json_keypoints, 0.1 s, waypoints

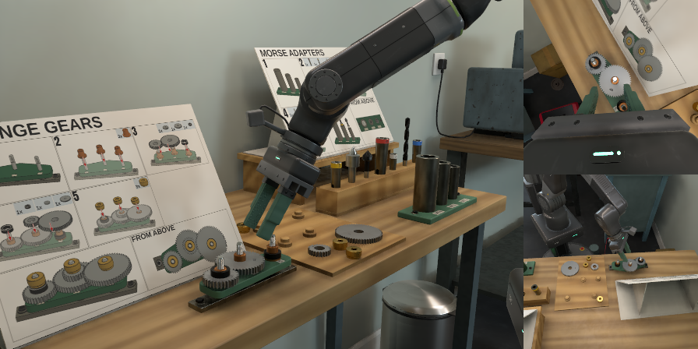R 587 147 91, 39 30 -87, 60 -80 0, 47. Camera 374 917 365, 25 -94 -23, -97 -26 0
{"arm": {"points": [539.6, 111.2, 195.2, 566.9, 173.4, 90.8, 607.1, 119.9, 90.8]}}

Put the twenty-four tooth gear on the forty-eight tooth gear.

{"arm": {"points": [465.9, -2.3, 176.3, 501.5, 53.8, 70.9, 531.8, -5.9, 70.7]}}
